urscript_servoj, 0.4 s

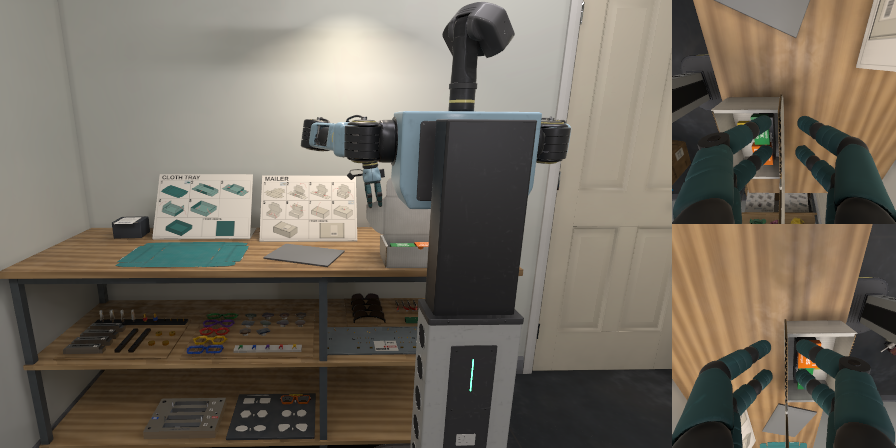R joints 93 35 -101 78 101 -76 -138, 555 -159 206, 0 14 -99, -100 1 0, 25, tips 18 -21 131, 19 21 131, -19 21 131, -19 -21 131. L joints 92 31 -100 75 101 -77 -140, 559 139 206, -1 -14 -99, 100 -3 -1, 26, tips 18 21 131, 19 -21 131, -19 -21 131, -19 21 131. Torso joints 791. Base. Camera -988 344 514, 97 -4 -25, -4 -100 1
servoj([1.6284, 0.6166, -1.7615, 1.3644, 1.7595, -1.3293, -2.4146]) # right
rq_move(197) # right
set_thumb([0.018, -0.021, 0.131]) # right
set_index([0.019, 0.021, 0.131]) # right
set_middle([-0.019, 0.021, 0.131]) # right
set_ring([-0.019, -0.021, 0.131]) # right
servoj([1.6119, 0.5483, -1.7411, 1.3092, 1.7550, -1.3484, -2.4371]) # left
rq_move(196) # left
set_thumb([0.018, 0.021, 0.131]) # left
set_index([0.019, -0.021, 0.131]) # left
set_middle([-0.019, -0.021, 0.131]) # left
set_ring([-0.019, 0.021, 0.131]) # left
set_torso([0.791])
set_base([0.000, 0.000, 0.0000])

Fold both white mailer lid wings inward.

servoj([1.6127, 0.6176, -1.7857, 1.3688, 1.7521, -1.2900, -2.4147]) # right
rq_move(196) # right
servoj([1.5874, 0.5471, -1.7514, 1.3102, 1.7364, -1.3200, -2.4391]) # left
set_torso([0.793])
set_base([0.000, 0.000, 0.0003])
